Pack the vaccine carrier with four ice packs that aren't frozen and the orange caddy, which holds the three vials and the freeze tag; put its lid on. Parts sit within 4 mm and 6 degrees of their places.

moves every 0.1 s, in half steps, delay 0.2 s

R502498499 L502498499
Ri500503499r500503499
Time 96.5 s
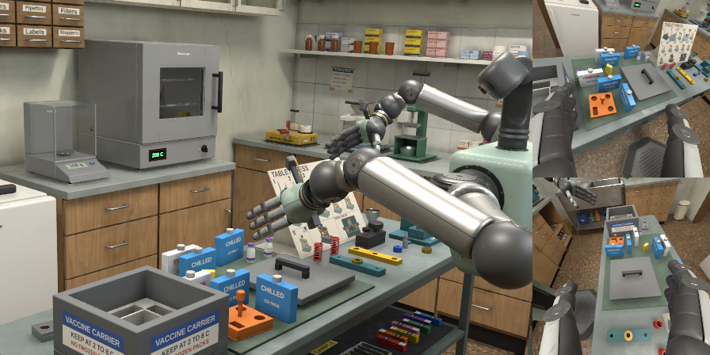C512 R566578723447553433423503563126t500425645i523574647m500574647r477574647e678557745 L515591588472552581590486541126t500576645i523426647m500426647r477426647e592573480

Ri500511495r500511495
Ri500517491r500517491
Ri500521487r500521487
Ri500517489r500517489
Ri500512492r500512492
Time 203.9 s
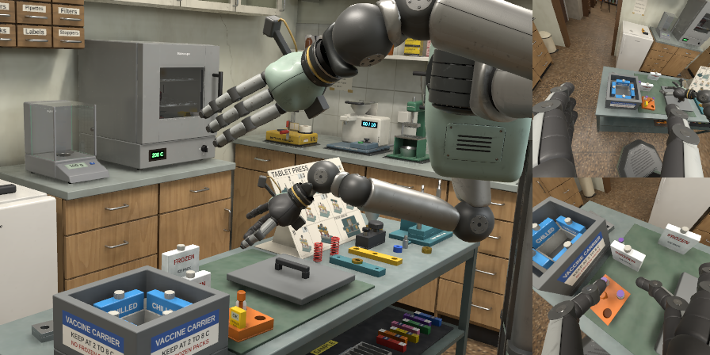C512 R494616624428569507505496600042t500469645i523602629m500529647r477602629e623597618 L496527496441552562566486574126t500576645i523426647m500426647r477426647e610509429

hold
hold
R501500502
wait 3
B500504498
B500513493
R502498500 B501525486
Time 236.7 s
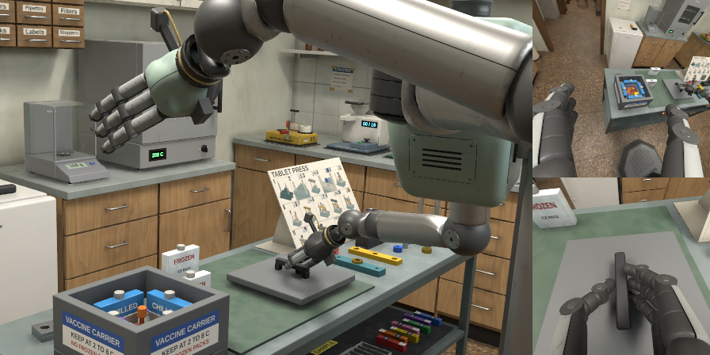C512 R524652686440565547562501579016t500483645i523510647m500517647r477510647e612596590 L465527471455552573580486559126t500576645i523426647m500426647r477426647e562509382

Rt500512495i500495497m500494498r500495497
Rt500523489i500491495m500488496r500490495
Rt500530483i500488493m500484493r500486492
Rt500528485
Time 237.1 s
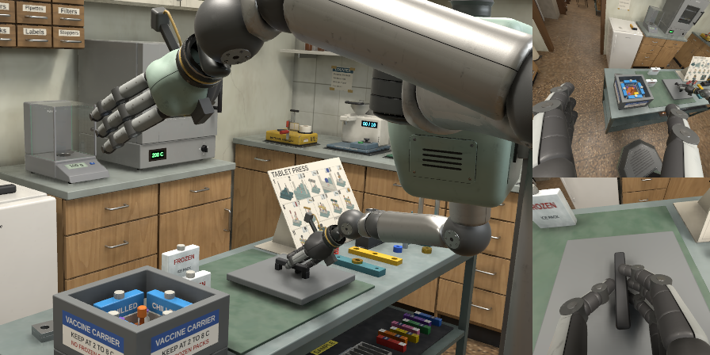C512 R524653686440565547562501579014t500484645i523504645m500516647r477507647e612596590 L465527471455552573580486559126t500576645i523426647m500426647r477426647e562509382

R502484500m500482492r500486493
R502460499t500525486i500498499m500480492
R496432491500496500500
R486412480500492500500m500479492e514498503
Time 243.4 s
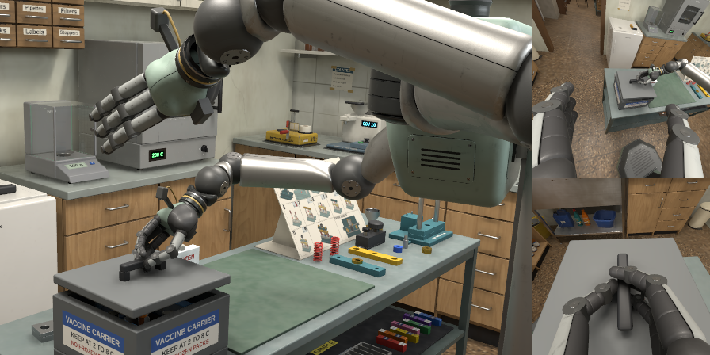C512 R443615575449560438421497561012t500488644i523493640m500517646r477505645e553573610 L464527471455552573580486559126t500576645i523426647m500426647r477426647e563509382

hold
R506498501501498502500
hold
R504498501500498502500
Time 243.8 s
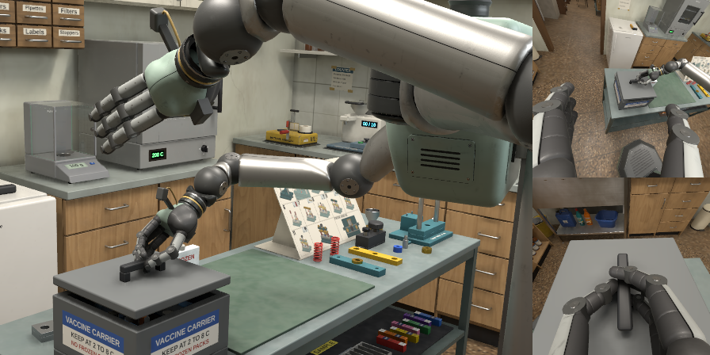C512 R443616574451559437420496559012t500488644i523493640m500517646r477505645e552572610 L464527471455552573580486559126t500576645i523426647m500426647r477426647e563509382

R504500501
R504502501500498500500
R504504501500498500500
R504504501
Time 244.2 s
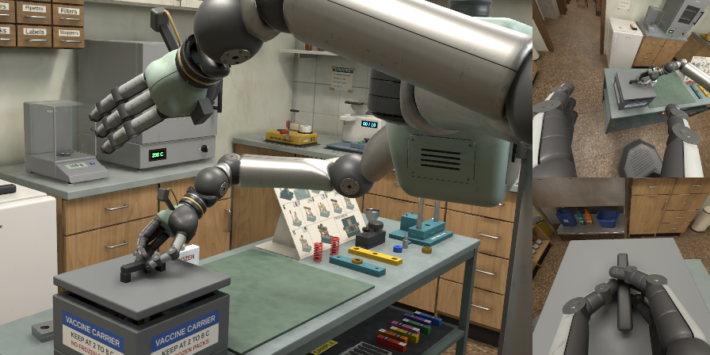C512 R444616575451559436419495558012t500488644i523493640m500517646r477505645e552572610 L464527471455552573580486559126t500576645i523426647m500426647r477426647e563509382

R504506501
R504508501
R504508501
R503508503t500522488m500475488r500490496
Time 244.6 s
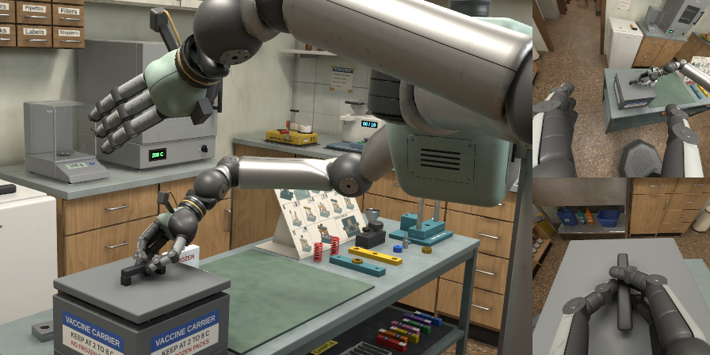C512 R444618574451559436418495557012t500488644i523493640m500517646r477505645e552572610 L464527471455552573580486559126t500576645i523426647m500426647r477426647e563509382

R503506503
R502506500
R504508501
R504506501
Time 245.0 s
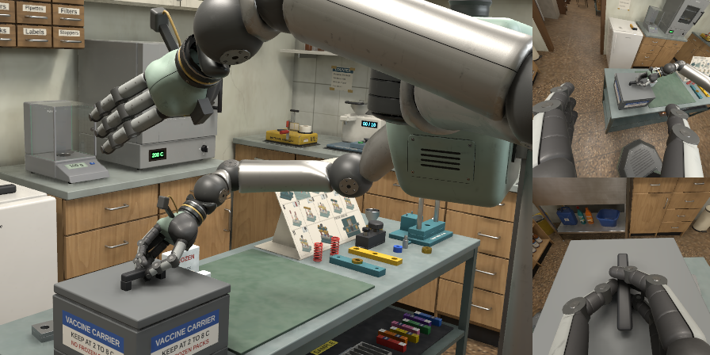C512 R444620575451559436418495557011t500488644i523493640m500517646r477505645e552572610 L464527471455552573580486559126t500576645i523426647m500426647r477426647e563509382

hold
hold
hold
Rt500512495m500487495r500495498
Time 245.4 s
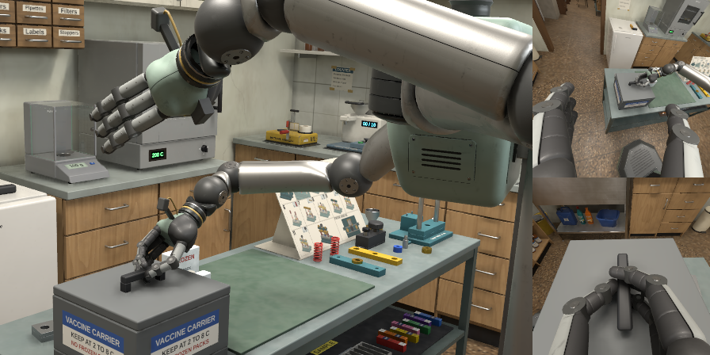C512 R444621575451559436418495557011t500488644i523493640m500517646r477505645e551571609 L465527471455552573580486559126t500576645i523426647m500426647r477426647e563509382

R504504501t500501500m500499500r500499500
Rt500499500i500501500m500501500r500501500
hold
Rt500500499i500502500m500500499r500502500
Rt500499500m500501500
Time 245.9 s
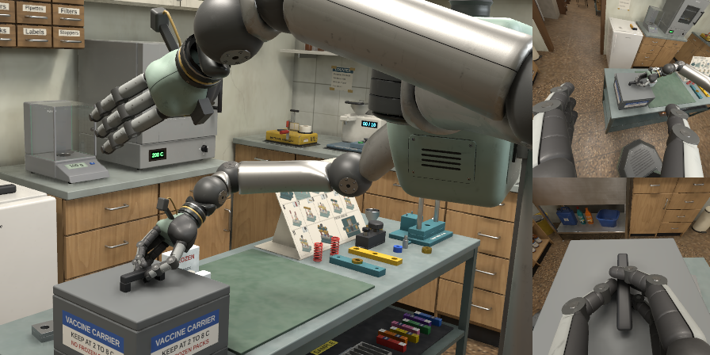C512 R443621575451559435418495557015t500486644i523494640m500519647r477506645e551571609 L464527471455552573580486559126t500576645i523426647m500426647r477426647e563509382

Rt500495500i500506501m500505500r500507501
Rt500490500i500518505m500509500r500517502
Rt500487500i500520505m500511500r500520502
Rt500486500i500524505m500512500r500525502
Rt500487500i500522503m500511500r500529500
Rt500487500i500521502m500511500r500530499
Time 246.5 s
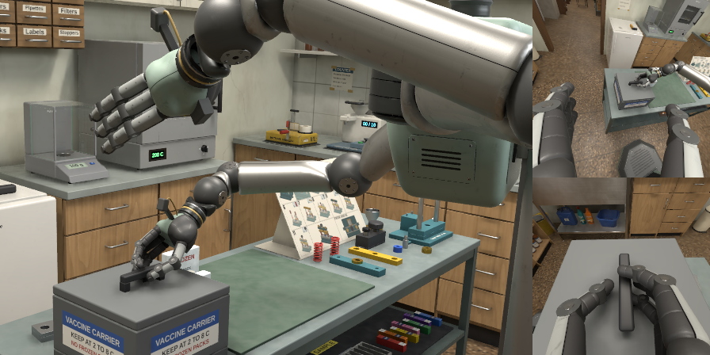C512 R444621574451559435418495557030t500478644i523508643m500527646r477515645e551571609 L465527471455552573580486559126t500576645i523426647m500426647r477426647e563509382

Rt500490500i500516501m500509500r500526498
Rt500494500m500505500r500518498
Rm500501500r500509499
Rm500499500r500501500
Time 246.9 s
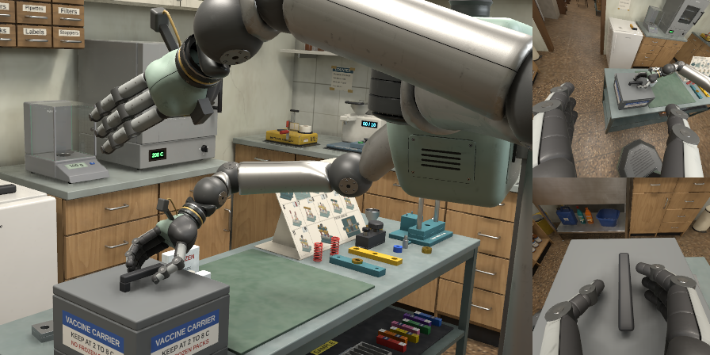C512 R444622575451559436418495557057t500464645i523532647m500539647r477546645e551571609 L464527471455552573580486559126t500576645i523426647m500426647r477426647e563509382

Rm500498500r500497501
Ri500501500m500497500r500494502
Rm500497500r500491502
R504496499r500488502
R504482499r500487502
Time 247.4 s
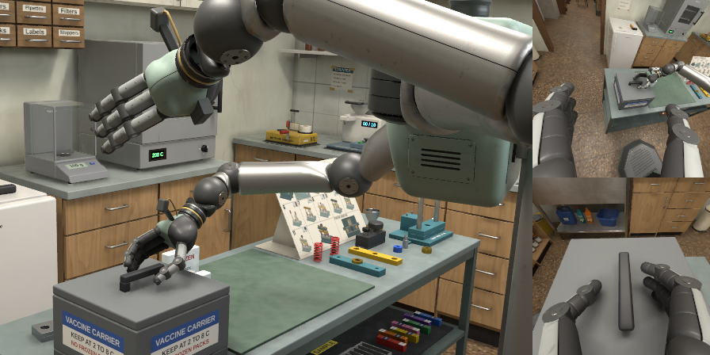C512 R444622575451559436418495557060t500462645i523536647m500539647r477552644e551571609 L464527471455552573580486559126t500576645i523426647m500426647r477426647e563509382

R506464501r500488501
R513444507500504500500r500493500
R522430510500508500500r500498500
R538424513500512502500e546514532
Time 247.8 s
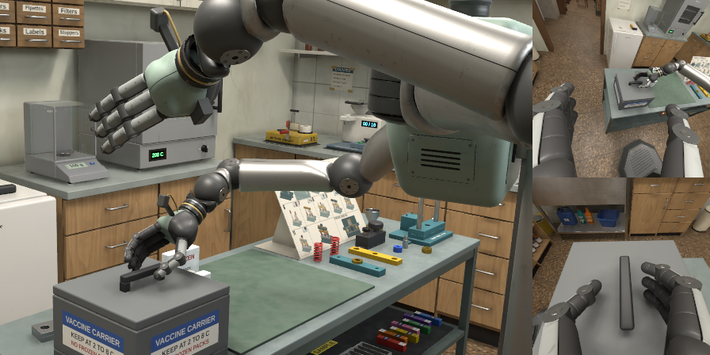C512 R444619574451559436418495557058t500462645i523537647m500538647r477541647e552572610 L464527471455552573580486559126t500576645i523426647m500426647r477426647e563509382

R553424521500516502500e563510553
R564434524498518500500e573508555
R570442525498522500500e577508548
R570452523498522501500e576512533
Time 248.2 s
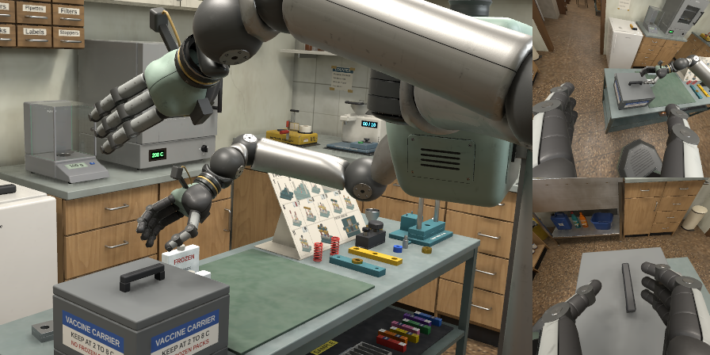C512 R451603578445559441424494565058t500462645i523537647m500538647r477537647e563575617 L464527471456552573580486559126t500576645i523426647m500426647r477426647e563509382

R567464522498520501500
R551488519500516500500
R532510512500510500500
R515512506
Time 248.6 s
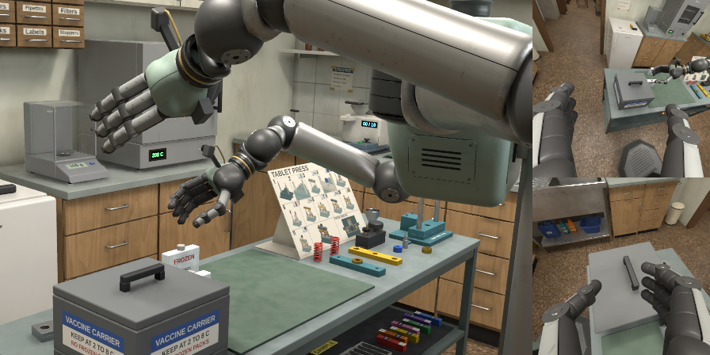C512 R466592584436559451436495577058t500462645i523537647m500538647r477537647e580578625 L465527471455552573580486559126t500576645i523426647m500426647r477426647e563509382

hold
hold
hold
hold
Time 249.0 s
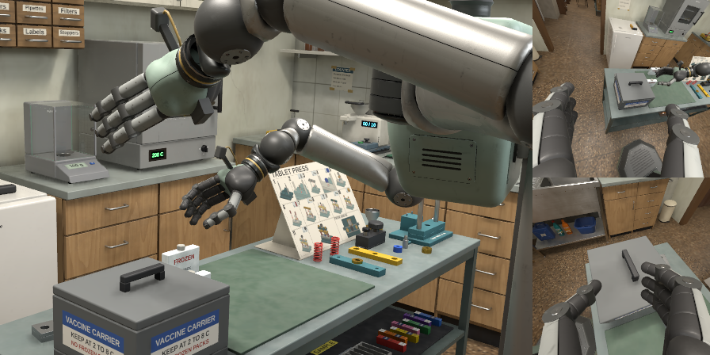C512 R470594585434559454440495580058t500462645i523537647m500538647r477537647e585579625 L464527471455552573580486559126t500576645i523426647m500426647r477426647e563509382

hold
hold
hold
hold
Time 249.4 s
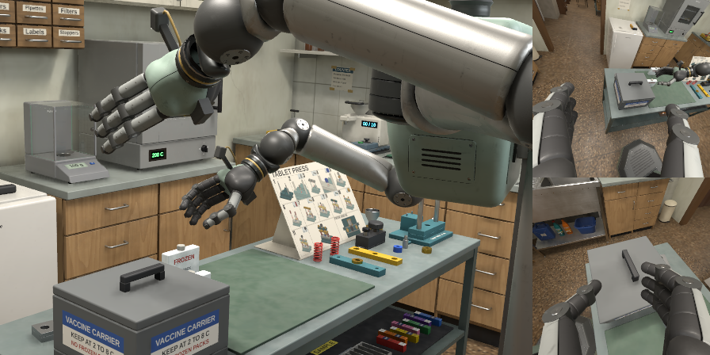C512 R470594585434559453440495580058t500462645i523537647m500538647r477537647e585579625 L465527471455552573580486559126t500576645i523426647m500426647r477426647e563509382

hold
hold
hold
hold
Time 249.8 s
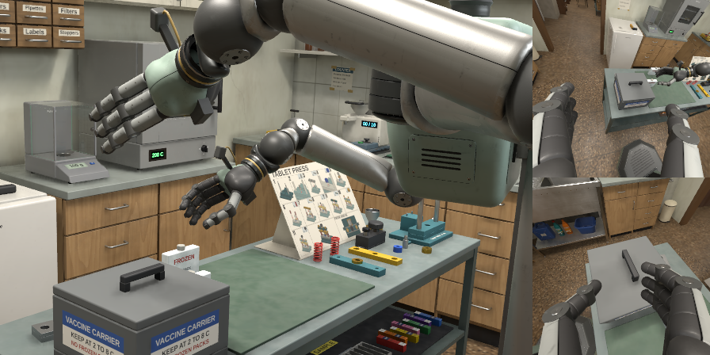C512 R470594585434559453440495580058t500462645i523537647m500538647r477537647e585579625 L464527471455552573580486559126t500576645i523426647m500426647r477426647e563509382

hold
hold
hold
hold
